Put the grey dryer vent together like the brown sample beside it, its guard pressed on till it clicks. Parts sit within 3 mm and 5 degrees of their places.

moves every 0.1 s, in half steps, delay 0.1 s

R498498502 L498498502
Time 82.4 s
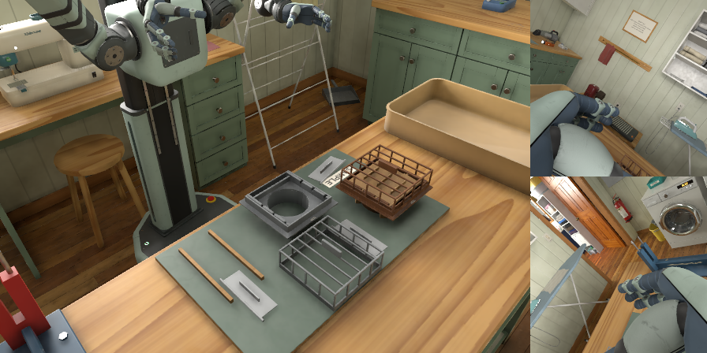C538 R460560445588513454452528417081t513490603i518589604m503590605r489590602e371542490 L522585523505512401400505496080t513510603i518411604m503411605r489410602e510555627

B503500500
B511501500
B521503500
B531505500
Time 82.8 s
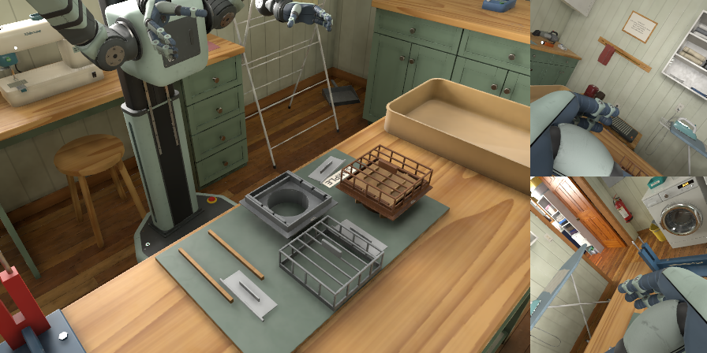C538 R461559444588512454452528417081t513490603i518589604m503590605r489590602e373542488 L523584522505511401400506496080t513510603i518411604m503411605r489410602e512555626

B540505500
L506504497 B548506500
B552507500
R498500500 B555507500
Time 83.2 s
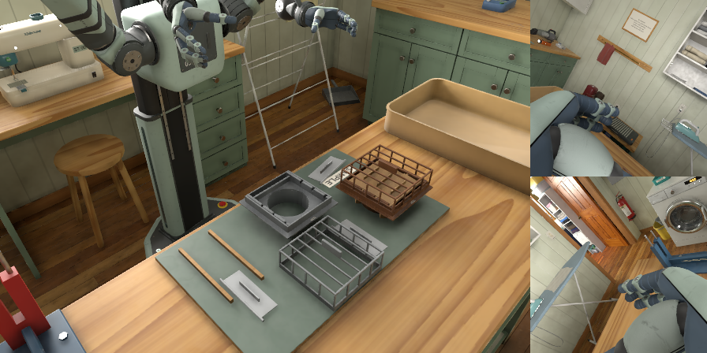C538 R477560433588513454452528417081t513490603i518589604m503590605r489590602e386542479 L539585511505512401400505496080t513510603i518411604m503411605r489410602e525555617

B555507500
B553507500
B549506500
B543505500
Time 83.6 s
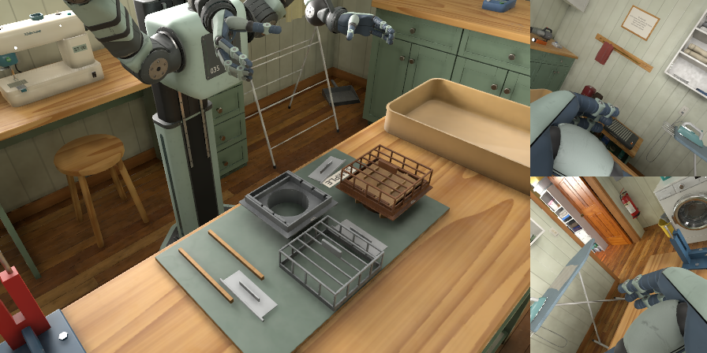C538 R495560421588513454452528417081t513490603i518589604m503590605r489590602e405542467 L556586500505512401400505496080t513510603i518411604m503411605r489410602e545555604

B535504500
B525504500
B515502500
hold
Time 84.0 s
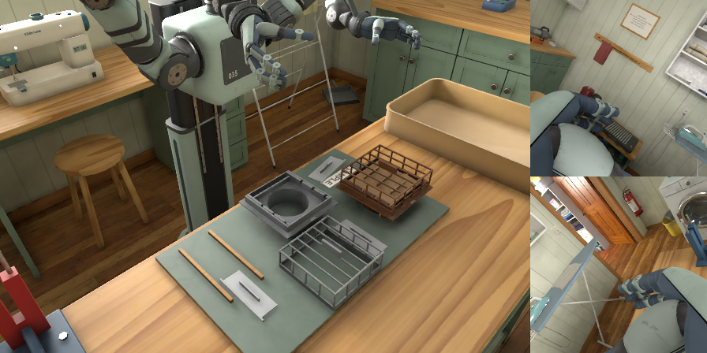C538 R508560412588513454452528417081t513490603i518589604m503590605r489590602e418542458 L570586490505512401400505496080t513510603i518411604m503411605r489410602e557554595

hold
hold
hold
hold
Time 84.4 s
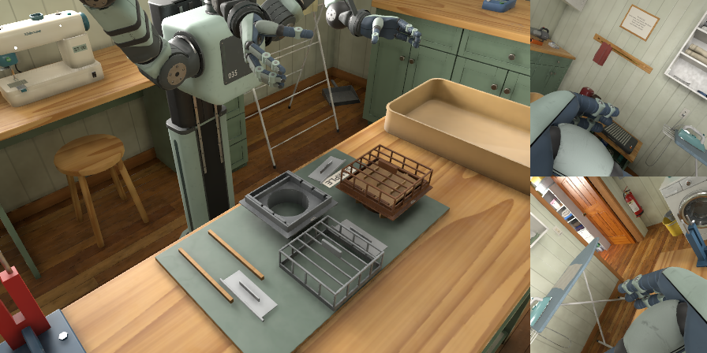C538 R507559413588513453452528417081t513490603i518589604m503590605r489590602e419542457 L569585491505512401400506496080t513510603i518411604m503411605r489410602e558554594

hold
hold
hold
hold
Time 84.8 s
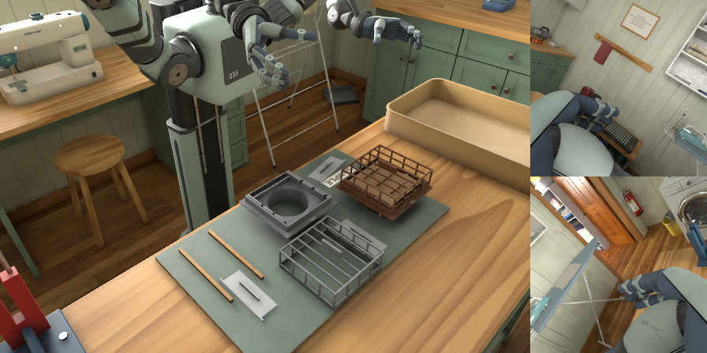C538 R508560412588513454452528417081t513490603i518589604m503590605r489590602e419542457 L570585490505512401400505496080t513510603i518411604m503411605r489410602e559555594

hold
hold
hold
Ri501500500r500487501
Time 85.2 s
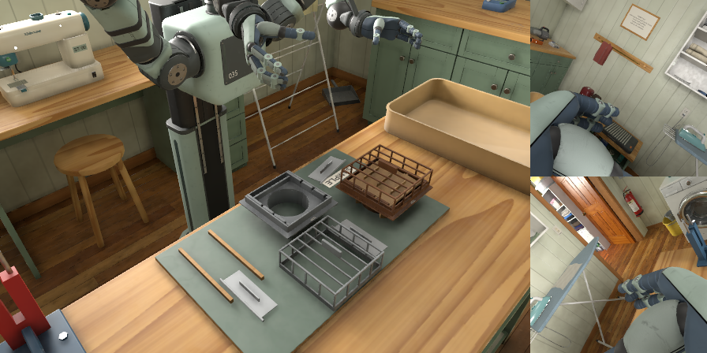C538 R508560412588513454452528417081t513490603i518589604m503590605r489590602e419542457 L570585490505512401400505496080t513510603i518411604m503411605r489410602e558555594

Ri502500500m501500500r500463494
Rm502500500r502448471
Rr502460456
Rr502484464
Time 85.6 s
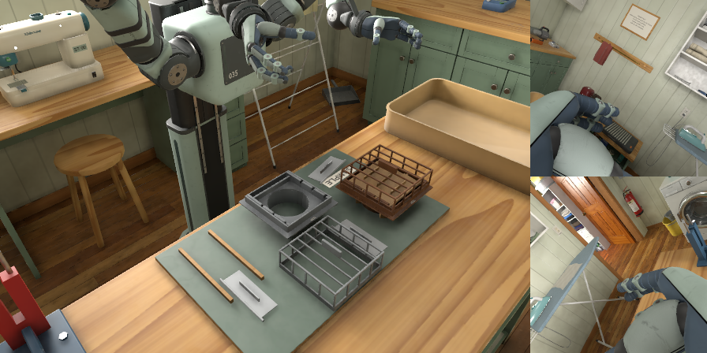C538 R508560412588513454452528417081t513490603i520589604m505590605r490542585e419542457 L570585490505512401400505496080t513510603i518411604m503411605r489410602e558555594

Rr501497483
Rr500499494
R498500502t500501500i500496501m500499500r500499496
R506512515495494509500t500504501i500493501m500496500
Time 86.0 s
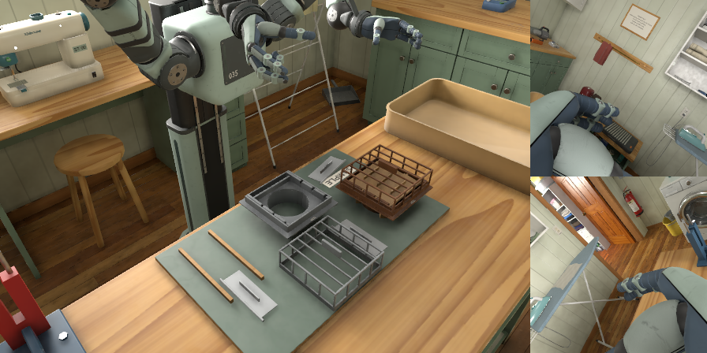C538 R508560412588513454452528417081t513489603i520589604m505590605r492533558e419542457 L570585490505512401400505496080t513510603i518411604m503411605r489410602e558555594

R519530530489488520500t500507501i500490501m500492500
R529550544482482531500t500509501i500490500m500490500
R536564555478476540500t500511500i500490500m500489500
R537572561476474544500t500511500i500490500m500489500
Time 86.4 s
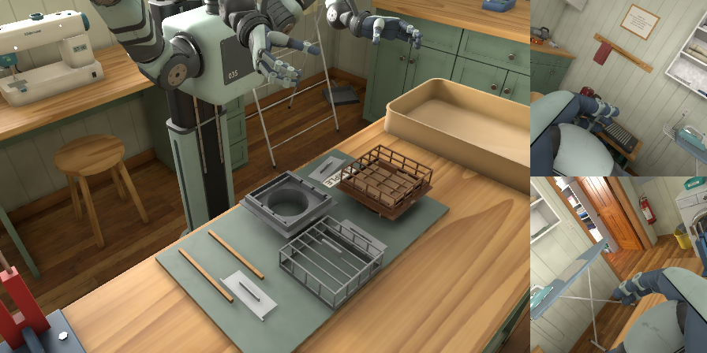C538 R513568419589524460457512411068t513498605i520576605m505580605r492533555e422540458 L570585490505512401400505496080t513510603i518411604m503411605r489410602e558555594

R534574564478472544500t500511500i500489500m500489500
R529576562480472541500t500511500i500489500m500489500
R527576563480472539500t500511500i500489500m500489500
R525578563480470539500t500511500i500489500m500489500e562500507
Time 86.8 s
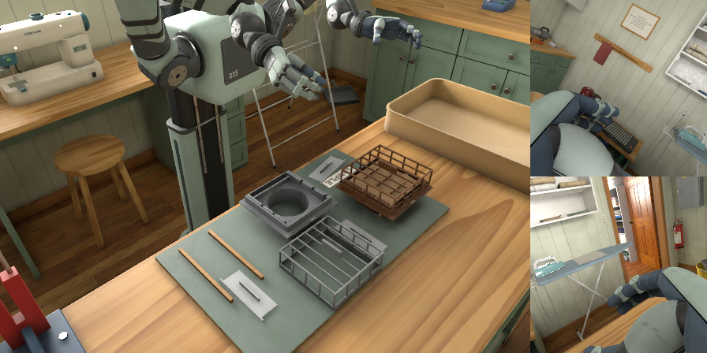C538 R520585432584546472476486404041t513512605i520563606m505566605r492533555e433538461 L570585491505512401400505496080t513510603i518411604m503411605r489410602e558555594

R523578563480470539500t500510500i500494500m500489500e561498515
R519580562482470539500t500509500i500496500m500495500e564492533
R515580562483470539500t500504500m500496500e564496535
R511582563483468539500i500498499e566508525
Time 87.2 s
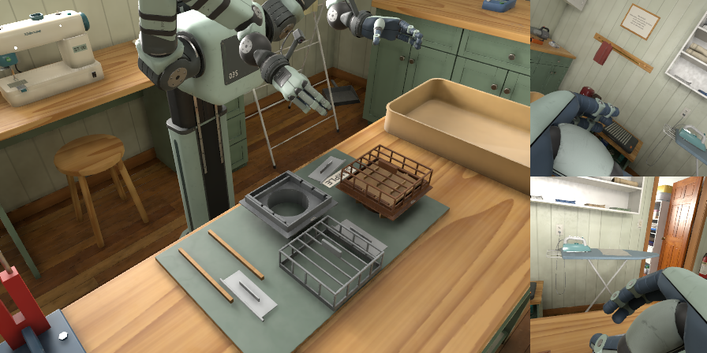C538 R525603445573566481504469405019t513523605i520555606m505556605r492533555e446537466 L570585490505512401400505496080t513510603i518411604m503411605r489410602e558555594

R509584563483468537500t501511497i499493498m500493498r500500499e569516516
R505582562483468537500t500501500i501500500m500499500r500501500
R503582562485468537500
R499584563485466537500i501503501r500500501
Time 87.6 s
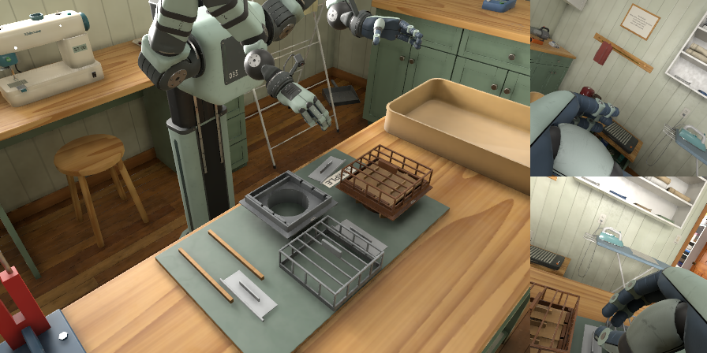C538 R527622459556582487535462414011t513528604i520551605m505552605r492534555e461539471 L570585491505512401400505496080t513510603i518411604m503411605r489410602e558554594

R495584563487464534500
R493580560487466534500
R490574556489468532500
R489562548492472525500e541534502
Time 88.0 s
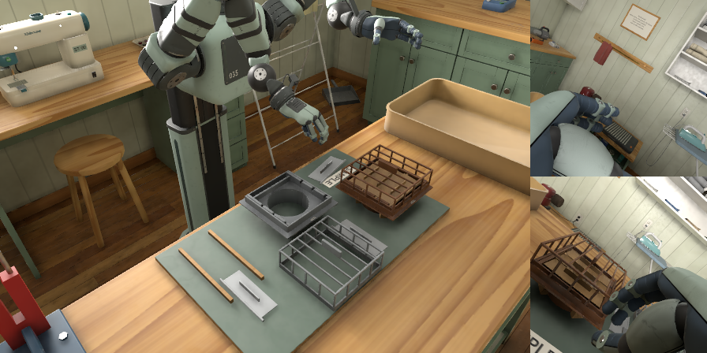C538 R526640472536593489564467430016t513525605i520553605m505553605r492534556e475545476 L570585491505512401400505496080t513510603i518411604m503411605r489410602e558554594

R489546538493478519500e530530498
R491526522496488513500e518518497
R495510509e506506497
Re501502494
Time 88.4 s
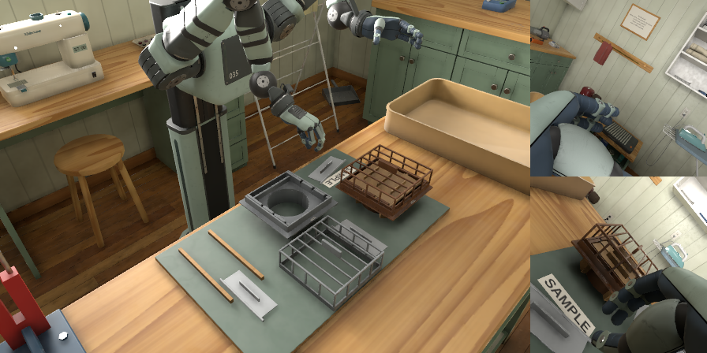C538 R524648478525596489576473441016t513525605i520553605m505553605r492534556e482551478 L570585491505512401400505496080t513510603i518411604m503411605r489410602e558555594

hold
hold
R508514503502500502500
R525532506503500506500
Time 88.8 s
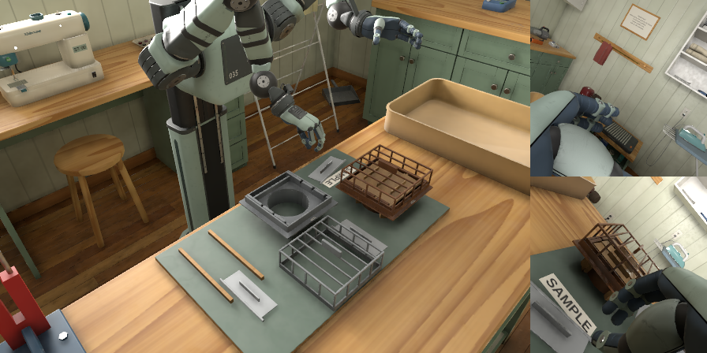C538 R525649478525596489576474441016t513525605i520553605m505553605r492534556e482551477 L570585491505512401400505496080t513510603i518411604m503411605r489410602e558554594

R538550509503500510500
R542558510503500510500
R534556509503500508500
R519546505501500506500
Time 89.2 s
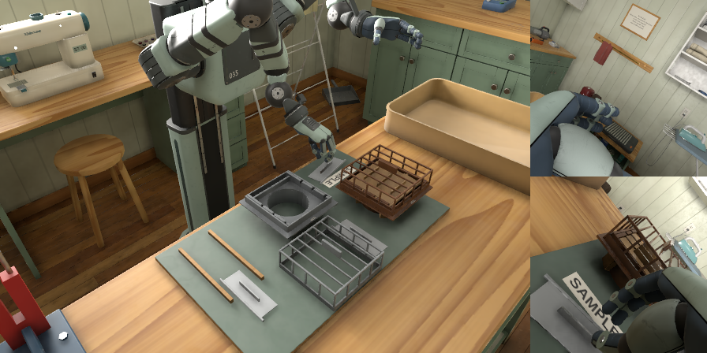C538 R533660480518598491577480440016t513525605i520553605m505553605r492534556e488559475 L570585491505512401400505496080t513510603i518411604m503411605r489410602e558555594

R505534503501498504500
R498522500
R496512501
hold
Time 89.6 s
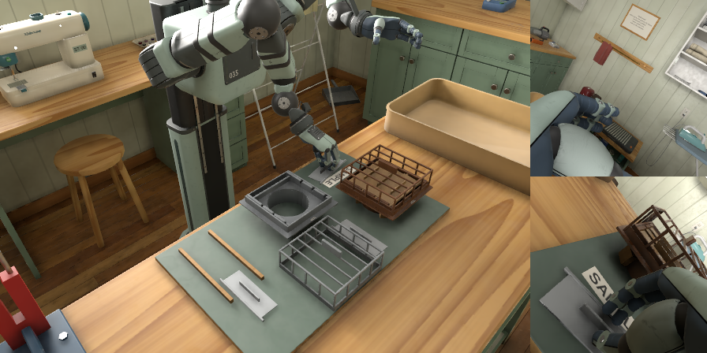C538 R534666481516598492578482440015t513526604i520553605m505553605r492534556e492565475 L570585491505512401400505496080t513510603i518411604m503411605r489410602e558554594

hold
hold
Rt500501501i500497500m500497500
Rt500504501i500494500m500495500
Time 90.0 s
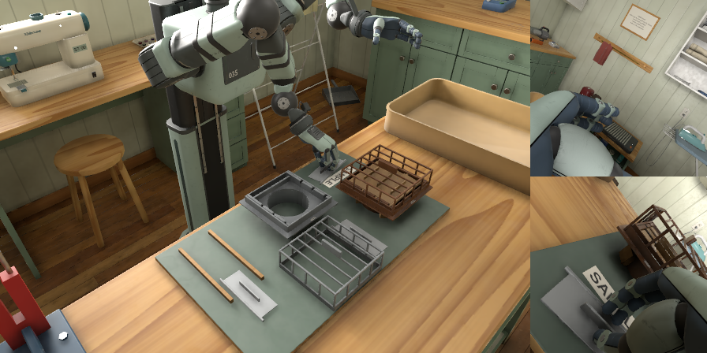C538 R534666481516598492578483440014t513526604i520553605m505553605r492534556e492565475 L570585491505512401400505496080t513510603i518411604m503411605r489410602e559555594

R498506498t500504500m500495500
Rt500506500i500494500m500494500
Rt500506500i500494500m500495500
Rt500505500i499494500m500494500
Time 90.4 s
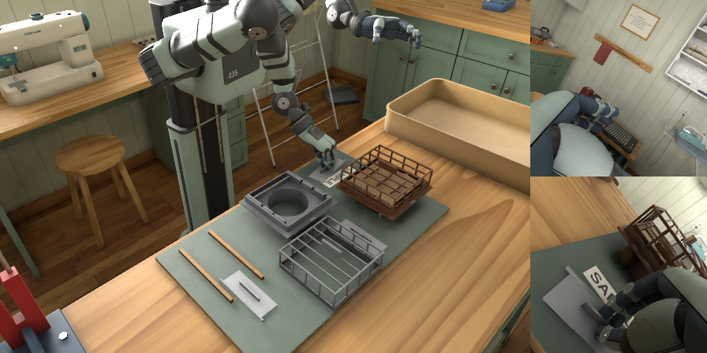C538 R534666481516598492578483440003t513531605i521547606m505547606r492534556e492565475 L570585491505512401400505496080t513510603i518411604m503411605r489410602e559555594

Rt500505499i499499499m500499499
Ri499496498m500497498r500500499
Rt501509496i499494497m500496497r500500498
Rt501511495i498492497m499494496r500500497
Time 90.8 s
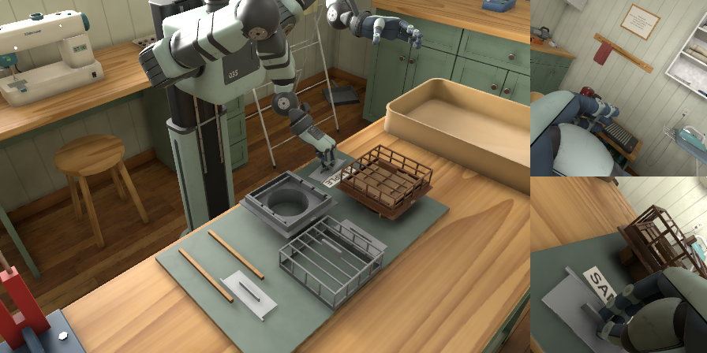C538 R535666481516598492578483440000t513533605i521545606m506545605r492534555e492565475 L570585491505512401400505496080t513510603i518411604m503411605r489410602e559555594

Rm499494497
Rt501510496r500500498
Rr500500498
hold
Rr500500498
R496496499500502498500
R493478497499502494500r500500498
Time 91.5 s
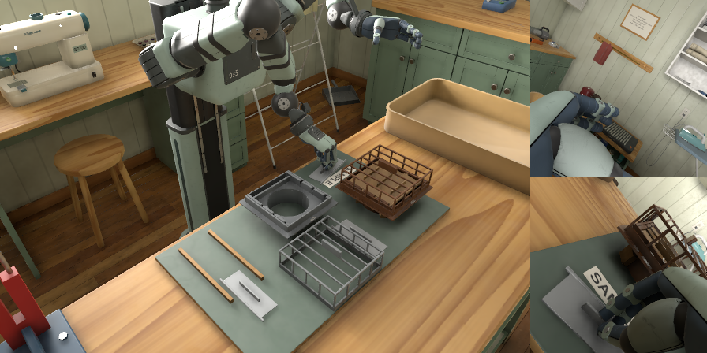C538 R535666481516598492578483440000t513534604i520545606m505545605r492534551e492566475 L570585491505512401400505496080t513510603i518411604m503411605r489410602e558554594

R489458492496500488500
R480444485491498479500i499494498r500501498
R475444481490500473500
R478454485491500477500
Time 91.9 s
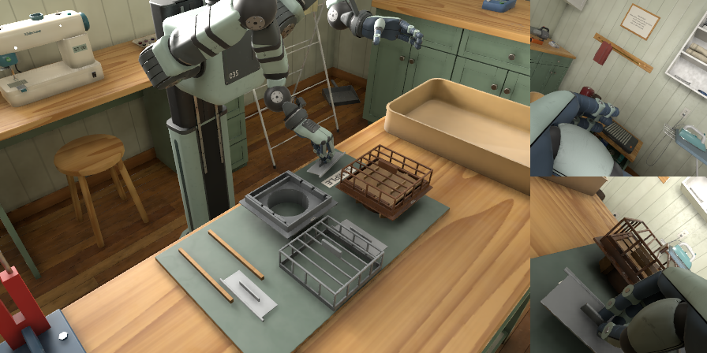C538 R532657478527596488576472441000t512533604i520544606m505545605r492534549e490561477 L570585491505512401400505496080t513510603i518411604m503411605r489410602e558554594

R484468488493500483500
R491484493r500501499
hold
hold
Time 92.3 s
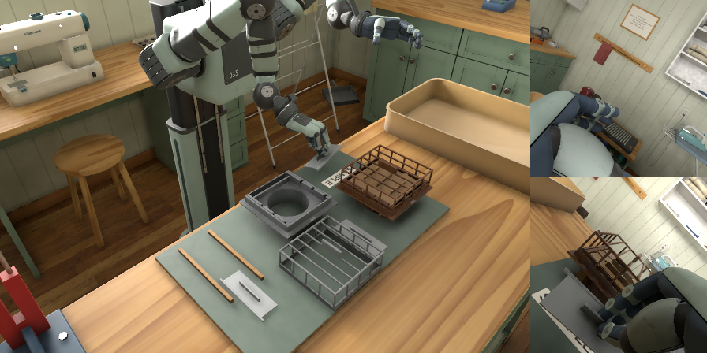C538 R530652476536592485572462442000t512533604i521544606m505545605r492535548e490558484 L570585491505512401400505496080t513510603i518411604m503411605r489410602e558555594

hold
hold
hold
R494498501
hold
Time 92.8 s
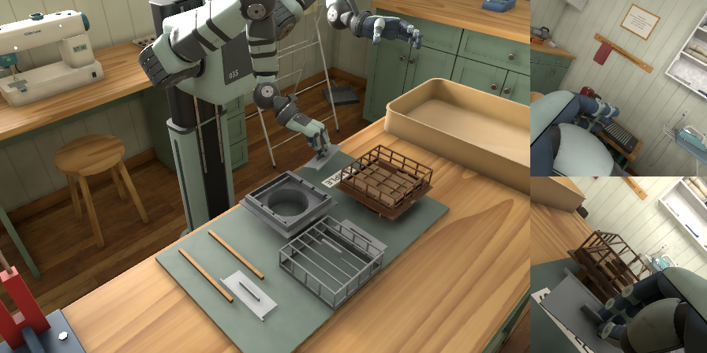C538 R530652476536592485572462442000t512533604i521544606m505545605r492536547e490558484 L570585491505512401400505496080t513510603i518411604m503411605r489410602e558554594

hold
hold
R484478484505504503500
R469456468509508509500
R449450445514512512500e385448377
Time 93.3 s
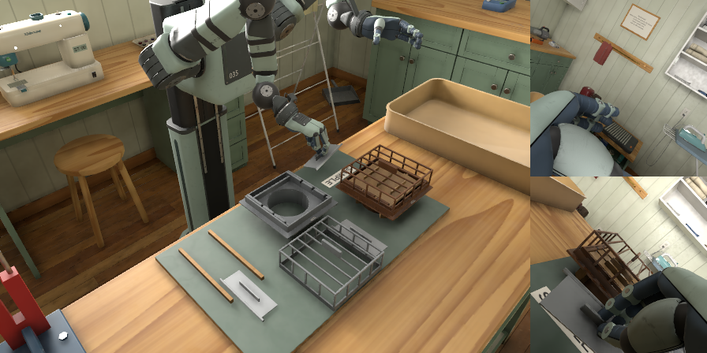C538 R529650475535593485572464441000t512533604i521544606m505545605r492536547e488556481 L570585491505512401400505496080t513510603i518411604m503411605r489410602e558554594

R435460431518512515500e359468363
R435478427518510513500e357500367
R441492432516510512500e365548366
R440504434514510514500e368590370
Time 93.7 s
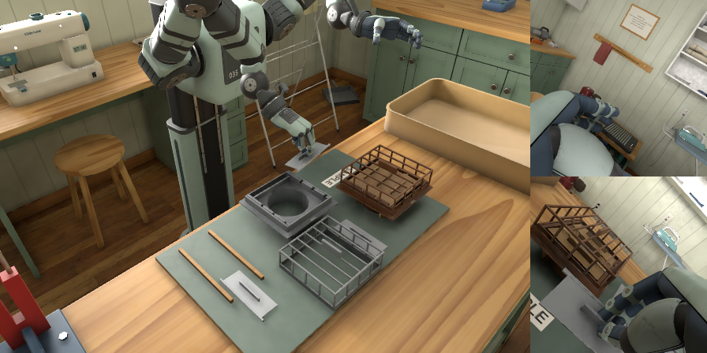C538 R517642462525597494570477432000t512533604i521544606m505545605r492536547e461549456 L570585490505512401400505496080t513510603i518411604m503411605r489410602e558554594

R433510429514510514500e362592401
R435514431512510512500e374572440
R447514445509508509500
R465510467507506507500
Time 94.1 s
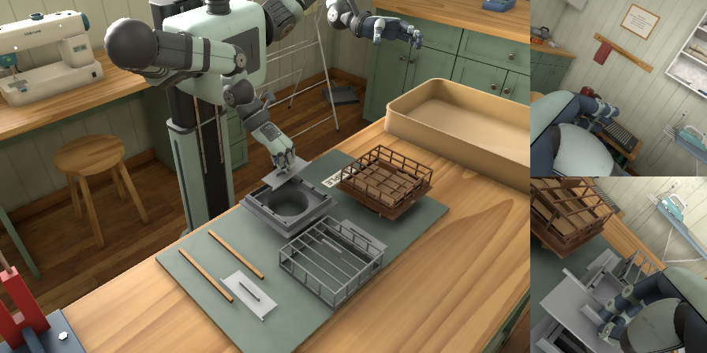C538 R506643449517599502567490426000t512533604i521544606m505545605r492536547e433565435 L570585490505512401400505496080t513510603i518411604m503411605r489410602e558555594

R486504486
hold
hold
R498498502
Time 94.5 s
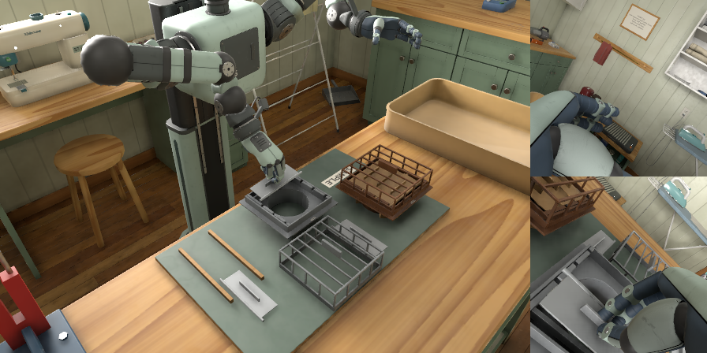C538 R500645443513599506564496424000t512533604i521544606m505545605r492536547e425570433 L570585490505512401400505496080t513510603i518411604m503411605r489410602e558555594

R498502502
R502514500
R504520499
R502518500
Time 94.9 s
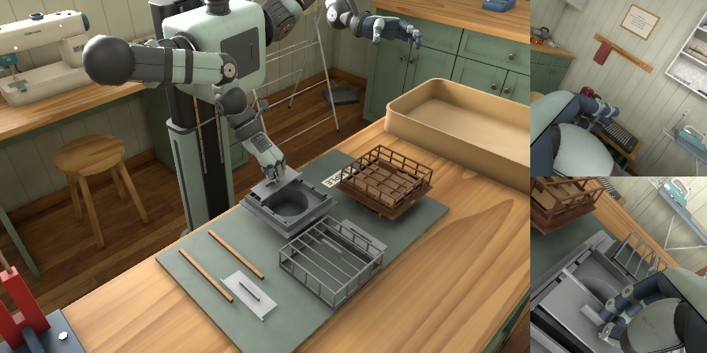C538 R500647443513599505564496424000t512533604i521544606m505545605r492536547e426570433 L570585490505512401400505496080t513510603i518411604m503411605r489410602e558555594

R500512500
R496506501
R494504499498500500500
R496506501494500503500
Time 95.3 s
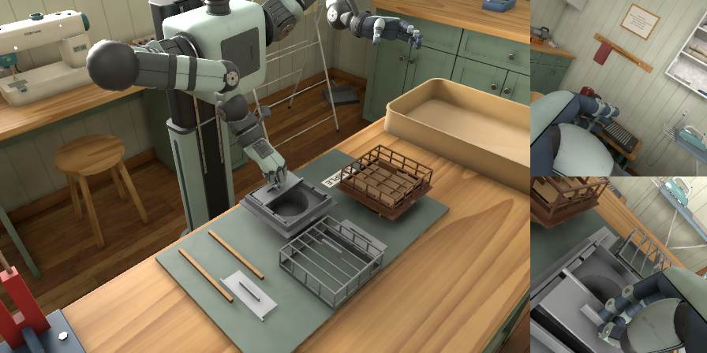C538 R500650442513599505564496424000t512533604i521544606m505545605r492536547e427572432 L570585490505512401400505496080t513510603i518411604m503411605r489410602e558555594

R500506502493500507500
R503504504495500507500
R503502504497500505500
hold
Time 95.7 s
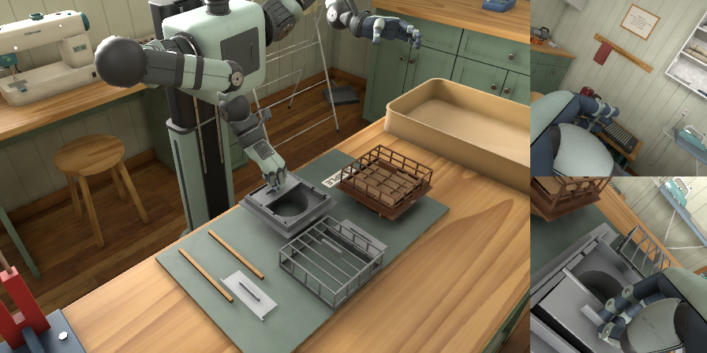C538 R500651442509600502564495424000t512533604i521544606m505545605r492536547e431570433 L570585490505512401400505496080t513510603i518411604m503411605r489410602e558555594

hold
hold
hold
hold
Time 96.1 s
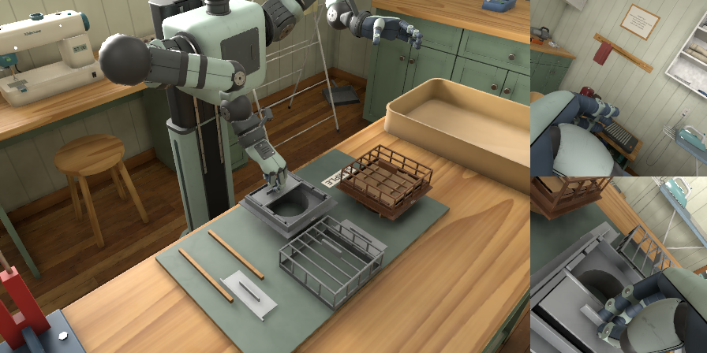C538 R500651442508600501565495424000t512533604i521544606m505545605r492536547e433570433 L570585490505512401400505496080t513510603i518411604m503411605r489410602e558555594

R501498504
hold
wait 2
Rt500506498i499497499m500498499
Rt500501500i500499500m500499500
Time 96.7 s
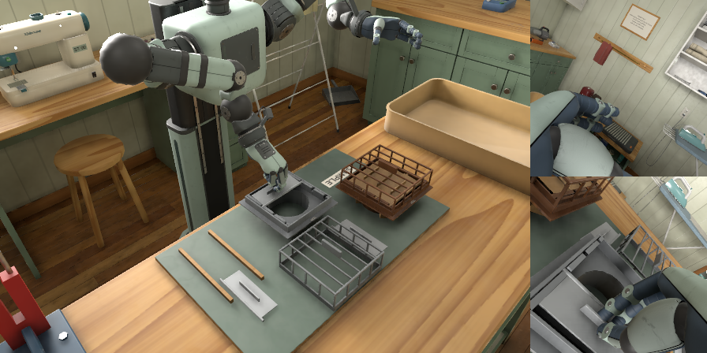C538 R500651443508600501565495424000t512533604i521544606m505545605r492536547e433569433 L570585490505512401400505496080t513510603i518411604m503411605r489410602e558555594

Rt500499500i500501500m500501500
hold
Rt500500499i500501500m500501500
Rt500499500i500502500m500502500
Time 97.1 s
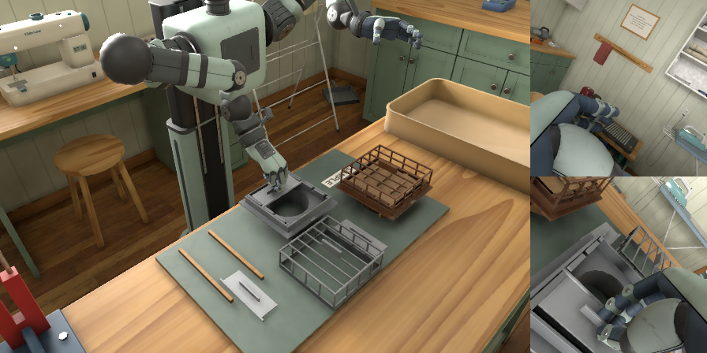C538 R500651443508600501565495424002t512531604i521545606m505546605r492536547e433569433 L570585490505512401400505496080t513510603i518411604m503411605r489410602e558555594

Rt500496500i500505500m500504500
Rt500491501i500510500m500508500r500499504
Rt500493500i499509500m500508500r500498505
Rr500498505
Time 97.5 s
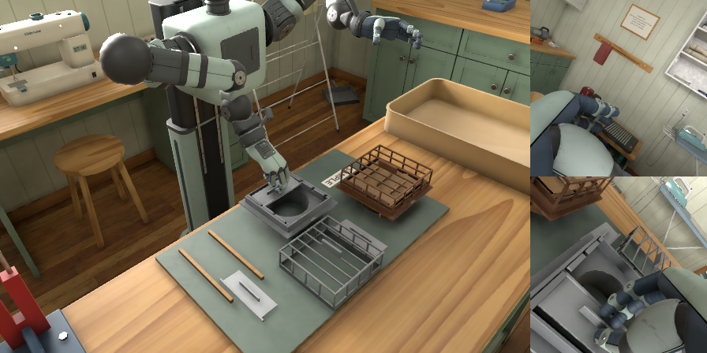C538 R500651443508600501565495424014t512526605i521552606m505552605r492535549e433569433 L570585490505512401400505496080t513510603i518411604m503411605r489410602e558555594

Rr500499504
Rr500500503
hold
hold
R498482498497506496500i500498500r500500501
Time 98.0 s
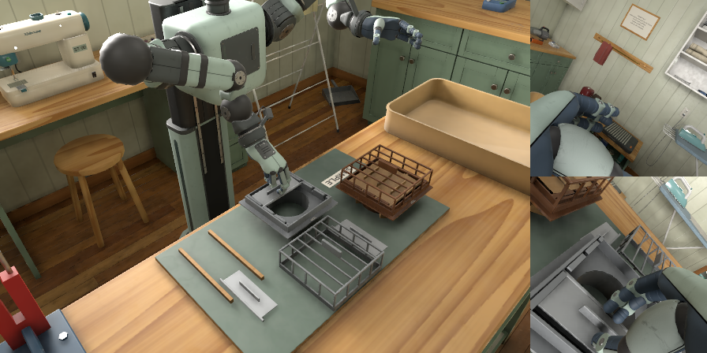C538 R500651443508600501565495424020t512523604i520556606m505556605r492534555e433569433 L570585490505512401400505496080t513510603i518411604m503411605r489410602e558555594

R495466495495512493500t501505499i500496499m500498499r500501500
R489466483490526485500t500500501i500498500m500499500r500500501e523462521
R483478470483540480500t500501500i500498500e556464524
R481488456481548479500t501504499i500497499m500497499r500500499e580482523
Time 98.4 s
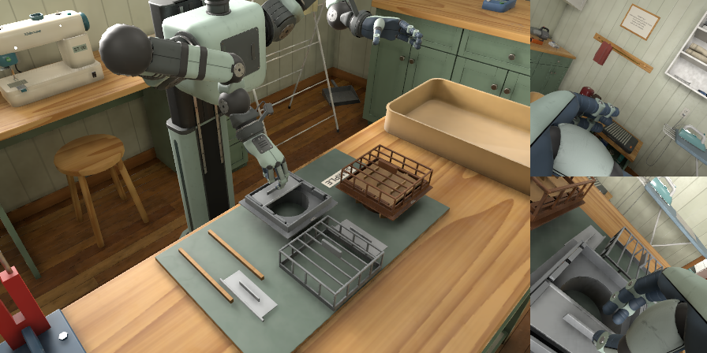C538 R500646440514599496556489418016t513526604i520553605m505555605r492534555e434565436 L570585490505512401400505496080t513510603i518411604m503411605r489410602e558554594

R480494448479552481500t500501500i500500499m501500500r500500499e603474537
R477496437482554487500i500501500m500499500r500499500e601460556
R473500427485556492500t500498501r500500501e588462562
R470506420487558496500e575478554
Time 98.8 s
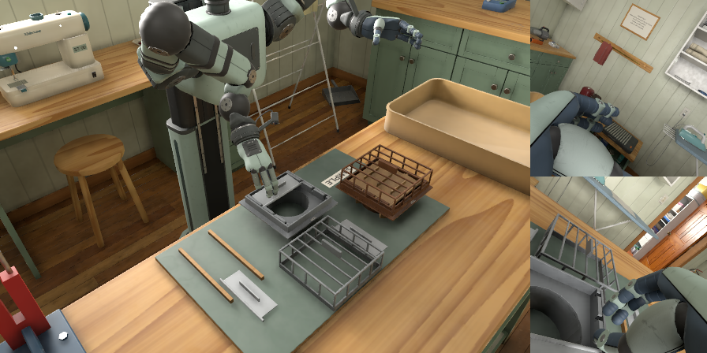C538 R496645429522595476521472406014t513526604i520552605m505554605r492534555e453558443 L570585490505512401400505496080t513510603i518411604m503411605r489410602e558554594

R469512416488560498500e571496544
R469516414490558499500e571510540
R471522415490558501500e572524536
R474524421492558501500e563542519
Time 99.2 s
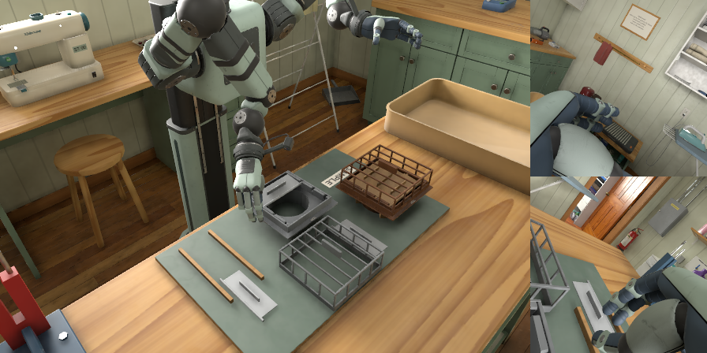C538 R489647410510592461480464409015t513525605i520553605m505553605r492534556e468556453 L570585491505512401400505496080t513510603i518411604m503411605r489410602e558554594

R477528427492558503500e552560498
R479530436495554505500e552570496
R480530448495550507500e556574508
R489524465495540505500e550570513
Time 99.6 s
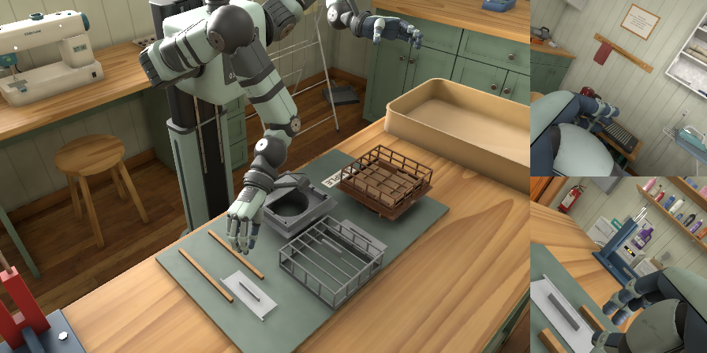C538 R484653394491590457446459427015t513525605i520553605m505553605r492534556e480567455 L570585491505512401400505496080t513510603i518411604m503411605r489410602e558554594

R495518481495530505500e535560507
R497510492496518503500e518538501
R496504499
hold
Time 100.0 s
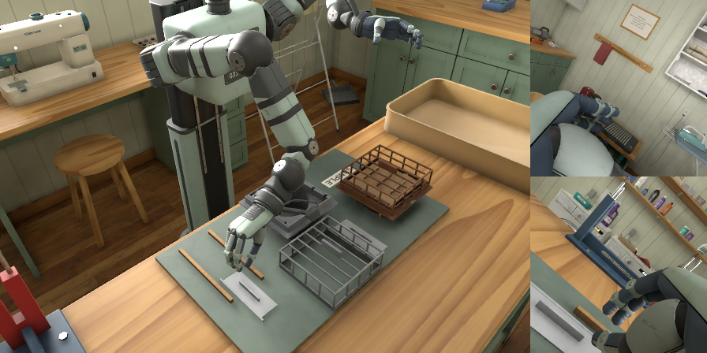C538 R483657389478588458432455442015t513525605i520553605m505553605r492534556e487578457 L570585491505512401400505496080t513510603i518411604m503411605r489410602e558554594

hold
hold
hold
R504504485508500499500
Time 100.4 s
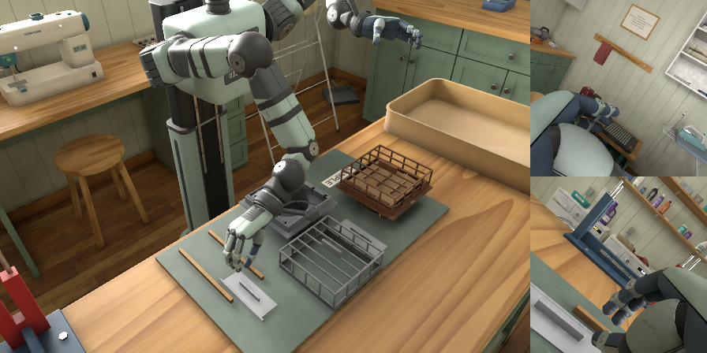C538 R482657389478588457432455443015t513525605i520553605m505553605r492534556e487578457 L570585491505512401400505496080t513510603i518411604m503411605r489410602e558554594

R508510473518500497500
R511516462523502495500
R510518460525502494500
R508522471521502495500
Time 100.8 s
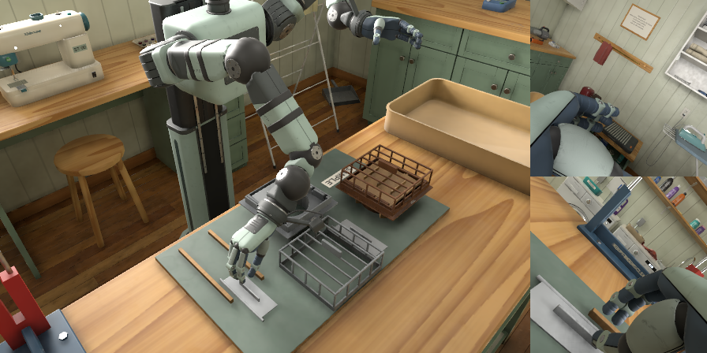C538 R485660383480593469430464438015t513525605i520553605m505553605r492534556e486580454 L570585491505512401400505496080t513510603i518411604m503411605r489410602e558554594

R504524483514500496500
R501522496508500499500
R498518500
hold
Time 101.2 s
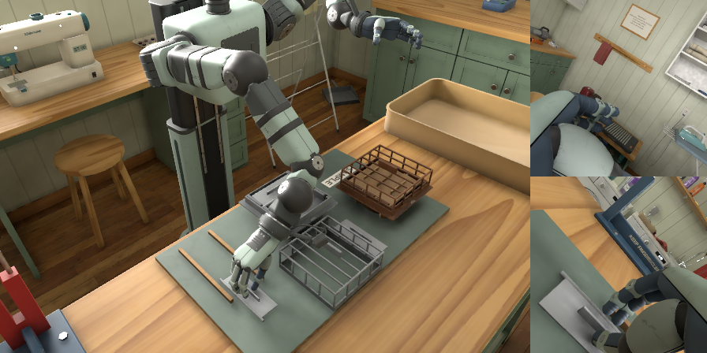C538 R486665380481596479429471435015t512526604i520553605m505553605r492534556e485586451 L570585491505512401400505496080t513510603i518411604m503411605r489410602e558554594

R496508503
Rt500498500
Rt500497500
Rt500499500i500499500m500499500
Rt500502501i500495500m500496500
hold
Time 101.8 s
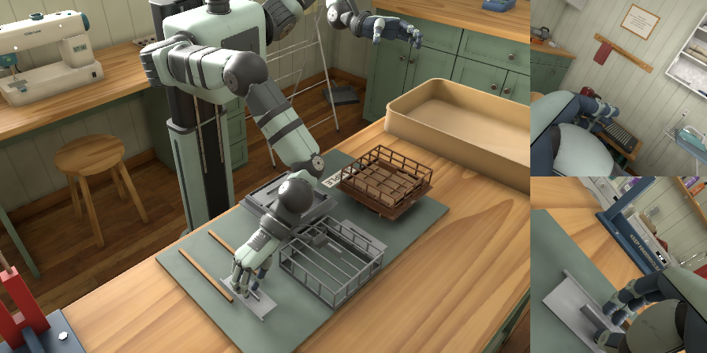C538 R486665380481596478429472435013t513527604i520553605m505553605r492534556e485586451 L570585491505512401400505496080t513510603i518411604m503411605r489410602e559554594

Rt500502501i500495500m500496500
R496506501500500500500t500503500i500495500m500496500
Rt500504500i500495500m500496500
Ri500495500m500496500
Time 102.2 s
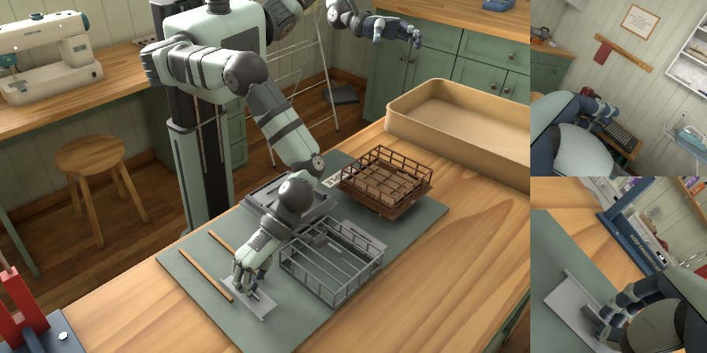C538 R486665380482596478429472435003t513532604i520546606m505547605r492534556e485586451 L570585491505512401400505496080t513510603i518411604m503411605r489410602e559554594

Rt500498500i500499499m500495500
Rt500501500i499497499m500499500
Rt500506498i499496498m500498498r500500499
Rt501510497i498494498m500497497r500500497
